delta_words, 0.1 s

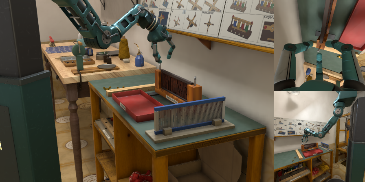R 110 289 1472, 19 96 21, -98 18 2, 41, tips 0 -29 151, 25 14 151, -25 14 151. Base. Camera 481, -1 29 96, 100 3 0

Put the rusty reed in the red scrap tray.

R right 28 near 46 tipnear 4 cw 15 tipleft 6 close 2t500503500i496498499m504498499 B500500500
